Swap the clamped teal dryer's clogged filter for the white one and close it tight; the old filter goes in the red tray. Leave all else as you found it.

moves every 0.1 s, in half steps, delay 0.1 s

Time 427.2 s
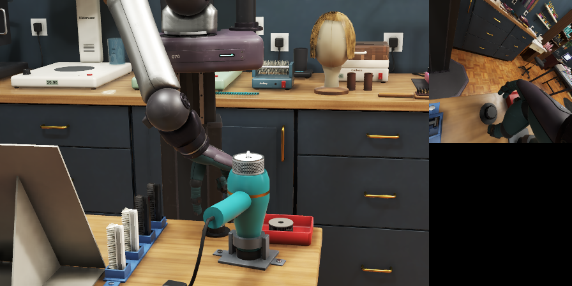C514 R497612557500600500579500562067t515506625i524588626m506588625r490540566l479539560e448488577

R503552497t500510500i500488500m500488500
R502542499t500509500i500488500m500488500
R501526502t500510500i500487500m500488500
R499514503t500510500i500494500m500494500
Rt500510500i500494500m500494500
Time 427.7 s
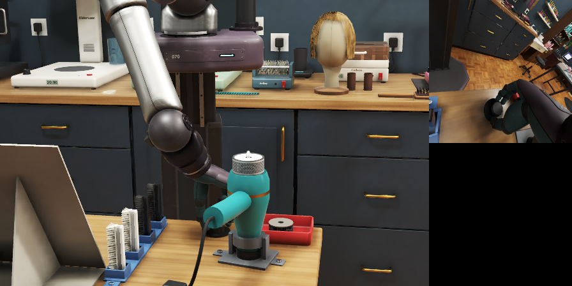C514 R498621556500600500579500562031t515522625i524568626m506568626r490540566l479539560e449496575

Rt501506498i499496498m500497498r500500499
Rt502512496i498492497m500493496r500500497l500500497
Rt502519493i498489496m500490495
Rt502519495m500491497r500500497
Rt502520495r500500497l501501498
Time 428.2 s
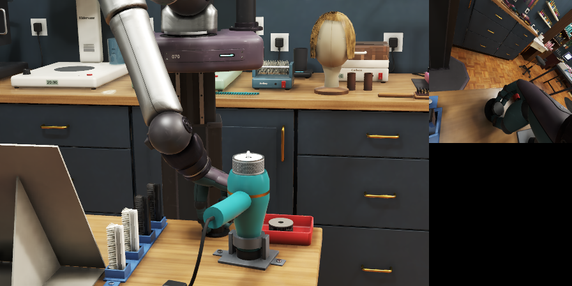C514 R498622556500600500579500562026t515524624i524566625m506565624r490540564l479539557e449497575

Rt502519495r500500497l501501498
Rr500500497l501501498
Rr500500497l500500498
hold
Rr500501497l500500498
R501494502
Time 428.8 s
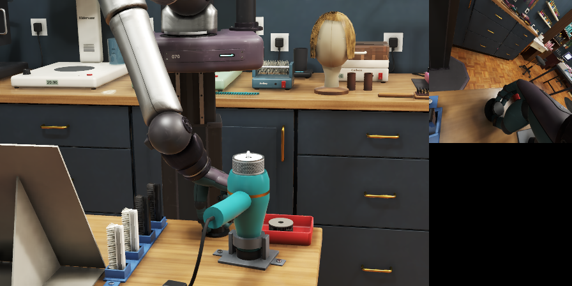C514 R498622556500600500579500562026t515524624i524566625m506565625r490540559l479540553e449497575

R501486502
R501472502r499501499l500501499
R499456503
R500436500500496500500
R501414496500490500500r500502499l500501499
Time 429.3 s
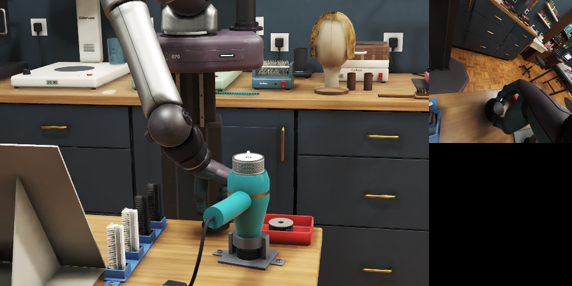C514 R498619556500600500579500562026t515524624i524566625m506565625r490541557l478541552e449494575

R504396492500482500500e520422517
R507380487500476500500
R510370484500474500500
R510366480500472500500
R513364475500472500500
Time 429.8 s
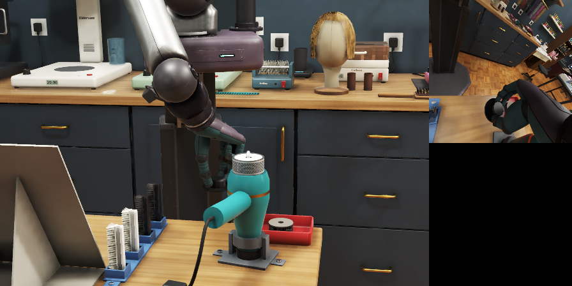C514 R499595554500600499569500572026t515524624i524566625m506565625r490543556l478542551e452478579

R515368468500472500500
R522374455501472502500
R529386440501472502500
R539408423502472499500
R546436406500474500500
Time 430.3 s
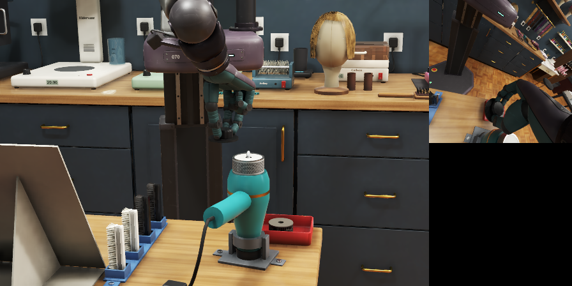C514 R503569545500600499554501584026t515524624i524566625m506565625r490543556l478542551e458466583

R547468403500476500500
R544494413500478500500
R532514435500482500500
R521526460500488500500
R509528481498492501500
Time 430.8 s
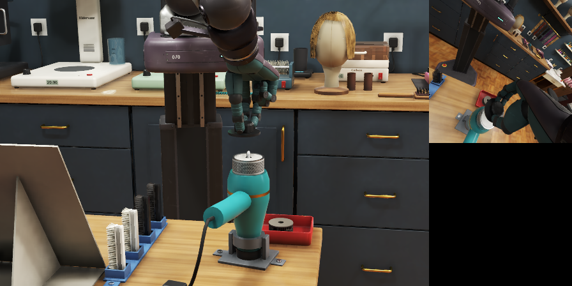C514 R512565527501600500540500592026t515524624i524566625m506565625r490543556l478542551e470477575

R502526493
R499520498
R498512501
hold
hold
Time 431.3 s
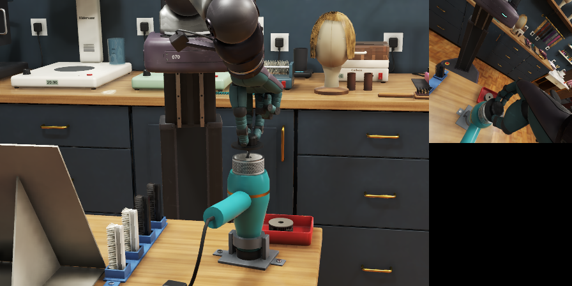C514 R513570525500600500537500593026t515524624i524566625m506565625r490543556l478542551e473482572

R499500503
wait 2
R499500503
R501502504
R501504504
R501508504
R499510503
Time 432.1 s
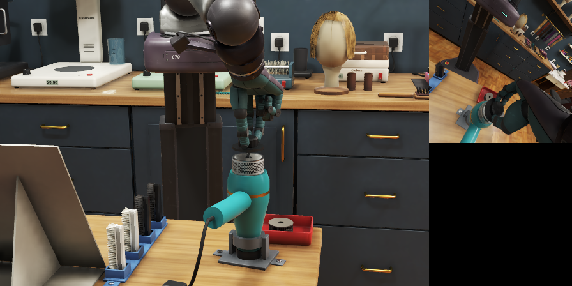C514 R513570525500600500537500593026t515524624i524566625m506565625r490543556l478542551e474483572

R499512503
R499512503
R499512503
R499510503500500500500
hold
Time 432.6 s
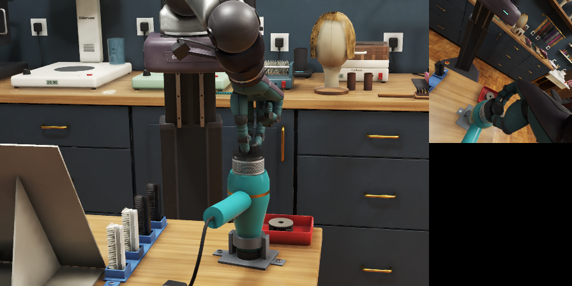C514 R513573525500600500537500593026t515524624i524566625m506565625r490543556l478542551e474484571

hold
hold
R499500503500510500500
R499500503500520500500
R499500503500532500500
R499500503500546500500
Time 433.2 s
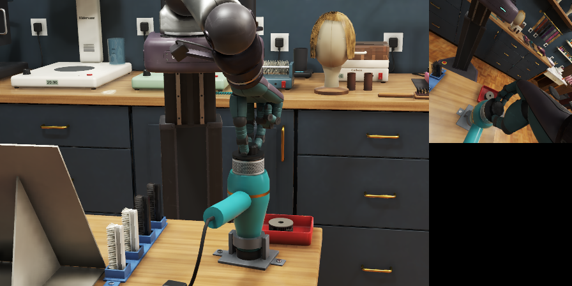C514 R513574525500600500543500590026t515524624i524565625m506565625r490543556l478542551e473484571

R500500500500574500500
R500500500500604500500t504519495i498490498m499491497
R500500500499626498500
R498500501499636498500
R498500501499638498500
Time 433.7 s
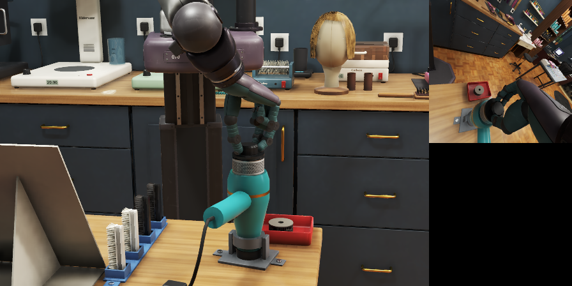C514 R513574525500600500587500549026t516524624i524565625m506564625r490543556l478542551e463477576

R498500501499638498500e468418558
R498500501500638500500
R498500501500638500500
R497500503500638500500
R497500503498638501500
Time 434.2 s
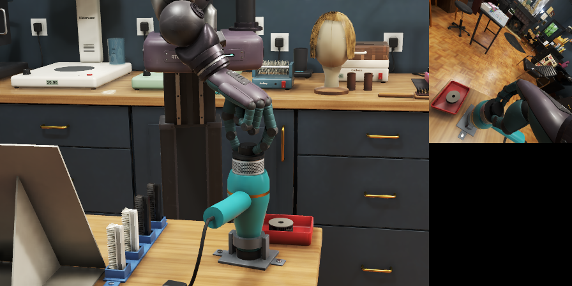C514 R513574525500600501589500455026t515523624i524564625m505563625r490543556l478542551e457461588

R497500503498638501500t502521494m500493497
R497500505498638501500e645446521
R499500504498632501500e670458522
R499498503499624503500e663476520
R498498501499622503500e626496508
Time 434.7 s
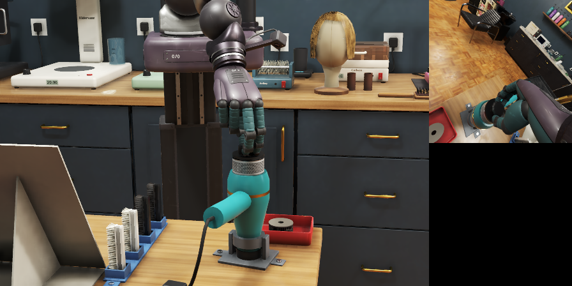C514 R512574525501600500514500401026t513524624i524565625m505564625r490543556l478542551e477449593

R498498501501628502500e584516493
R499500503501632502500t505520495
R499500504503636501500
R502500506503636501500
R502500506502638499500
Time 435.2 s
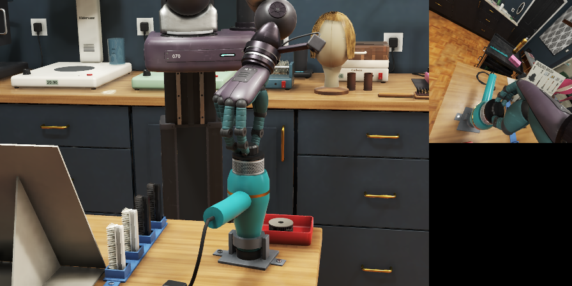C514 R512574525500600499430500428026t514523624i524564625m505563625r490543556l478542551e496451592

R502500506502638499500
R504500505502638499500
R503500503502638499500
R505500503502636499500
R505500503502622499500e487582452
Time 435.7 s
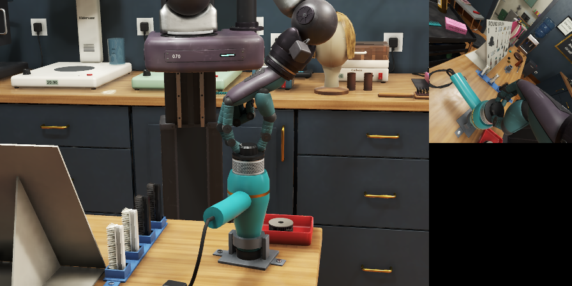C514 R512574526500600499402500518026t515523624i524564625m505563625r490543556l478542551e502465582

R503500501500598500500
R502500499499566498500e470550470
R500500500499536498500
hold
hold
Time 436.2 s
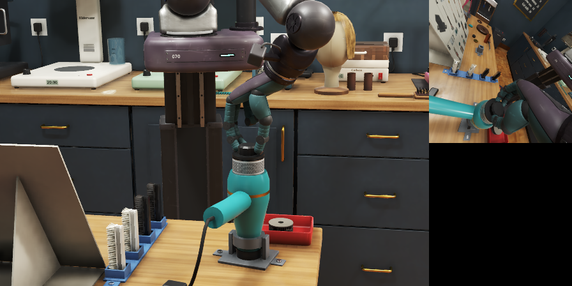C514 R512574526500600500426500567026t515524624i524565626m505564625r490543556l478542551e498477575

hold
Rt502519495m501493498
R500498500500496500500t501509498i499495499m500497499
R500498500500494500500t500499500i499500500m499500500
R498498501500492500500t500497500i500502500m499502500
R499498503500488500500t500495500i500504500m500503500
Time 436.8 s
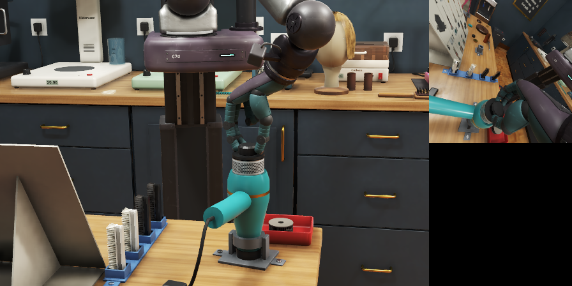C514 R512574526500600500426500567027t515524624i524567626m505566625r490543556l478542551e498477575

R499498503499472498500t500490500i500512499m501511499r500498502l500499502
R498496501500450500500t500494500i500512499m501513499r500499504l500499503
R496496501500420500500t500498500i500507499m501508500r500497505l501498506
R496496501500392500500i500501500r500499506l501499503e506438534
R498496501500374500500i500498500r500500504
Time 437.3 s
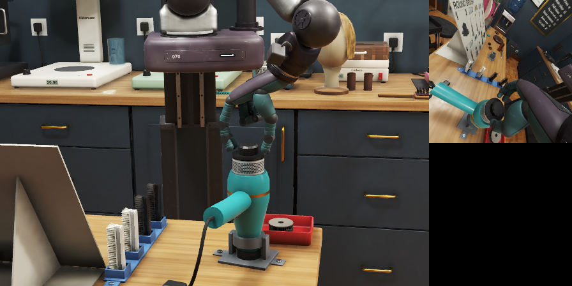C514 R512574525500600500412500547048t515515624i524579625m506578625r490541559l478541554e498473577

R499496503500366500500r500500504l500500502
R499498503498364501500r500500502
R499498503500362500500r500500502
R501498504500362500500l500500502
R501498504500364500500r500500501
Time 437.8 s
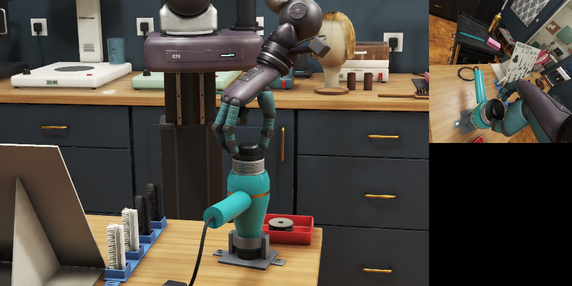C514 R512573525500600500414500449046t515516624i524577625m506578625r490541565l478540558e495458585

R501498504499364498500
R499498504499364498500l501499501
R497498505499364498500
R496500508500364500500
R496500508500364500500
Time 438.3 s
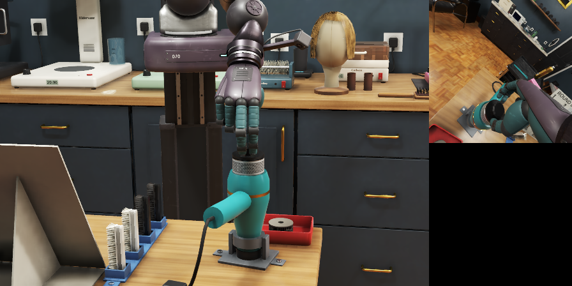C514 R513573524500600500494500400046t515516624i524577625m506578625r490540566l479539560e484449593

R495500506502362499500
R494498502499364498500e385544482
R491498499499364498500
R493496498499364496500
R493496498499364498500
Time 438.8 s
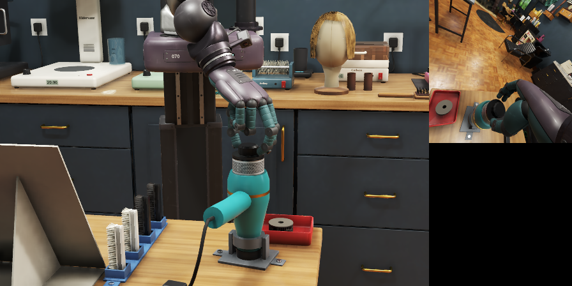C514 R513573526499600500579501439046t515516624i524577625m506578625r490540566l479539560e464454591

R493498498499364498500
R495500497500364500500
R495500497502364499500
R496502499502364499500
R496500499502364499500
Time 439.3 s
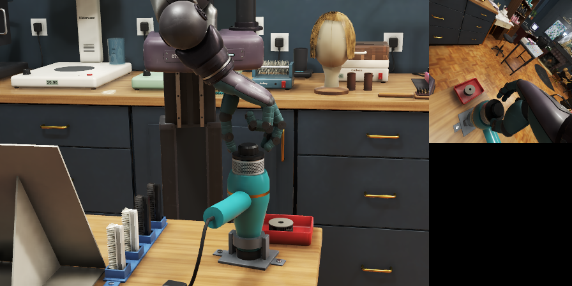C514 R513573525500600499595500531046t515516624i524577625m506578625r490540566l479539560e461468581

R497500499500368500500
R499500498500388500500
R500500500501414502500
R500500500503448501500
hold
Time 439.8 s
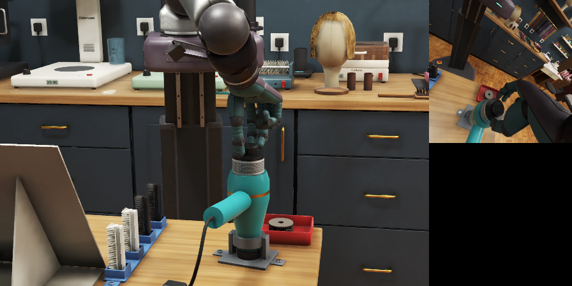C514 R512574525500600499543500590046t515516624i524577625m506578625r490540566l479539560e473482572

hold
hold
hold
R499498503500506500500t500505500i500495500m500494500
R499498503498514501500t500511500i500489500m500488500
R499498503498526501500t500511500i500489500m500488500
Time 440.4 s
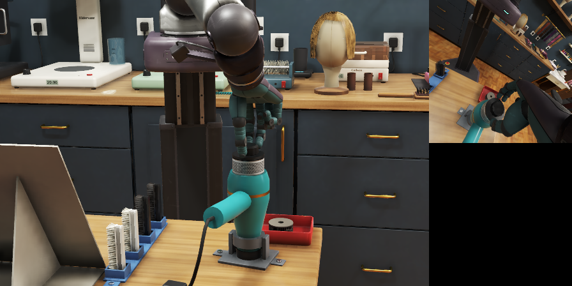C514 R512574525500600500537500593046t515516624i524577625m506578625r490540566l479539560e476484571

R499498503499540498500t500510500i500489500m500490500
R499498503499560498500t500499500i499500500m500499500
R499498503499580498500t502506498i499498499m500497498r500500499l500500499
R498500501500606500500t503515496i499495498m500494497r500500497l500500497
R499498503500624500500t503520494i499491497m500491496e439428546
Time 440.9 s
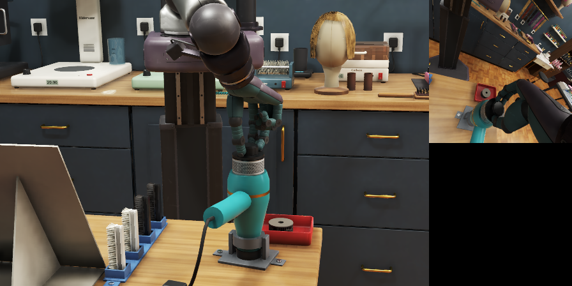C514 R513574525500600500560500580029t514523625i524568626m506567626r490540566l479539560e469480573

R499498503499636498500t503519495r500500497l501500497
R499496504499642498500t503520495i499491498m499491497r500500497l501501497
R499496504499644498500
R499498504499644498500r500500497l500500498
R499498504500644500500t504520494r500500497l500500498
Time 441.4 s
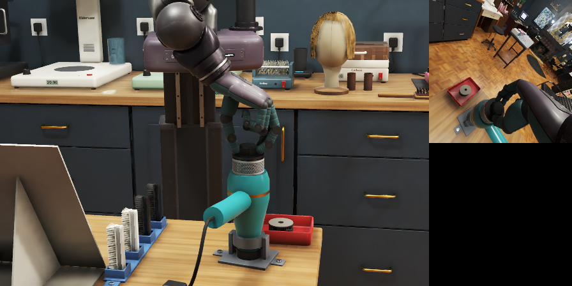C514 R513574525500600500600500495026t514525624i524566625m506566625r490540561l479540555e459464584

R499498504500644500500
R499498504500644500500
R501498504500644500500r500501498l500501498e605450521
R501498504498644501500
R501498504498644501500
